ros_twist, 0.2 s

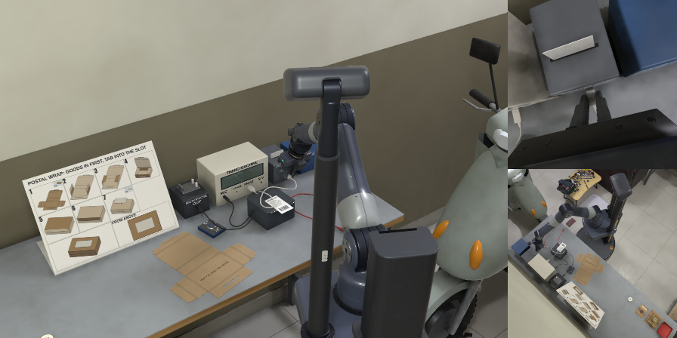R 695 100 45, 35 18 -92, 44 -90 -1, 15. Base. Camera -1135 433 1241, 84 -10 -53, -12 -99 -2

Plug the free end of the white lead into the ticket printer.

twist: {linear: {x: 0.021, y: 0.012, z: 0.001}, angular: {x: 0.00, y: 0.00, z: 0.00}}
gripper: {position: 0.000}
cmd_vel: {linear: {x: 0.000, y: 0.000}, angular: {z: 0.00}}
